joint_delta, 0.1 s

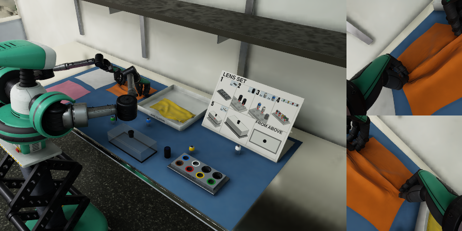R joints 94 34 -83 85 -121 63 -133, 652 -82 21, 4 4 -100, 98 18 4, 0, tips 15 37 126, 21 51 126, 4 51 127, -13 47 122, -28 49 109. L joints 83 36 -69 87 51 -67 41, 659 112 18, 8 -3 -100, -98 17 -8, 0, tips 16 -42 122, 21 -55 125, 4 -57 125, -13 -53 122, -28 -56 109. Torso joints 208. Base. Camera -395 -1272 906, 62 55 -55, 66 -75 0

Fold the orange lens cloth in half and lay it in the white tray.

R504500502500504505498500t501516495i499494498m501494497r500500500l500500500 L505500503501504494498500t500499499i500502499m500499500r500500500l500500500
